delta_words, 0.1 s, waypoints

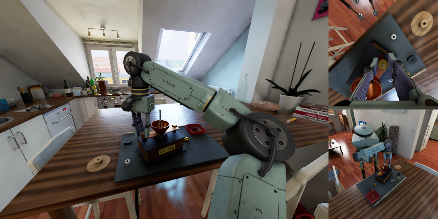R -84 223 380, -1 100 1, -90 -1 43, 23. Base. Head 13 19. Camera 352, 0 32 95, 100 0 0

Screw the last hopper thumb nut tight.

R left 4 away 3 cw 40 tipleft 1 close 4 B500500500 E498500
